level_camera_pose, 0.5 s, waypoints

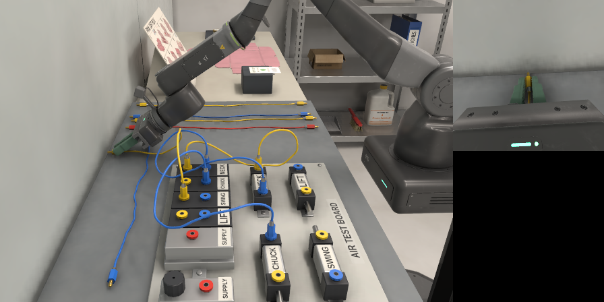R -283 508 978, -82 57 -5, -6 0 100, 13. Base. Camera 524, 0 47 88, 100 0 0
R429627495418557495494500600013 B500500500

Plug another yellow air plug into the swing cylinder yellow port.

R433620492419557491486495599000
